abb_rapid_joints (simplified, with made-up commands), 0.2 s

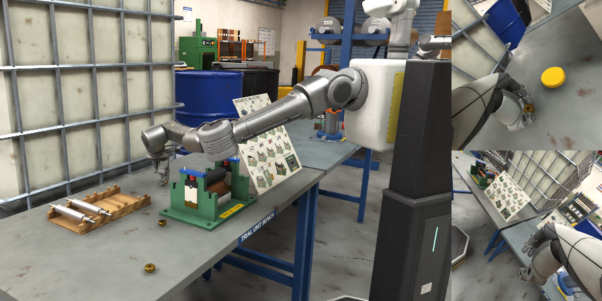R joints 81 123 -72 127 136 -58 -40, 407 -447 351, 0 0 -100, 57 82 0, 34, tips 14 26 134, 25 76 136, 7 76 136, -11 76 131. L joints 6 67 -7 82 87 -54 -33, 547 640 21, -1 0 -100, -92 40 1, 16, tips 16 -35 133, 26 -67 135, 6 -66 135, -11 -44 66. Torso joints 718. Base. Camera -851 1033 539, 87 -41 -26, -42 -91 2
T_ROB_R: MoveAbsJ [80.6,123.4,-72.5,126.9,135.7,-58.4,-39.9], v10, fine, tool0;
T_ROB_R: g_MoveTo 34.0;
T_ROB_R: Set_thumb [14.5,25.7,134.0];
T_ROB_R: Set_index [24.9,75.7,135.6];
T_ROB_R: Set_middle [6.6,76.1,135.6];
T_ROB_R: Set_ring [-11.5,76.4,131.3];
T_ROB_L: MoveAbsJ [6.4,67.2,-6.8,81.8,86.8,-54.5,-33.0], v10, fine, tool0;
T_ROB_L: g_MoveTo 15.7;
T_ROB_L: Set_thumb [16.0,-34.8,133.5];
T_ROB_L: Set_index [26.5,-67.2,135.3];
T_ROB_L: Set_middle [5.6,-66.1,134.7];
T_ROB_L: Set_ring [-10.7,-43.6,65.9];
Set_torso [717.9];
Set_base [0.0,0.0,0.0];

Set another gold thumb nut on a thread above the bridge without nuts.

T_ROB_R: g_MoveTo 33.9;
T_ROB_R: Set_thumb [14.8,25.8,134.0];
T_ROB_R: Set_middle [6.6,75.6,135.6];
T_ROB_L: MoveAbsJ [5.8,68.9,-5.7,83.7,87.4,-55.4,-31.4], v100, fine, tool0;
T_ROB_L: g_MoveTo 0.8;
T_ROB_L: Set_thumb [18.0,-61.8,123.0];
T_ROB_L: Set_index [23.5,-51.7,129.9];
T_ROB_L: Set_middle [5.8,-52.7,128.8];
T_ROB_L: Set_ring [-10.7,-44.6,62.9];
Set_base [0.0,-0.1,0.0];
